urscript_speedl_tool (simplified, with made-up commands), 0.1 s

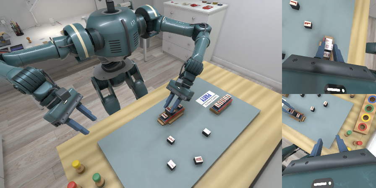R -197 399 286, 57 81 -13, -22 0 -98, 45. L 102 519 448, -48 79 -37, -62 0 79, 26. Base. Camera 1406, -4 69 73, 100 6 0

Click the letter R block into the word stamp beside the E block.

right: speedl(in_tool([0.000, 0.000, 0.000, 0.00, 0.00, 0.00]), a=5)
right: rq_move(152)
left: speedl(in_tool([0.000, 0.000, 0.000, 0.00, 0.00, 0.00]), a=5)
left: rq_move(255)
set_base([0.000, 0.000, 0.00])
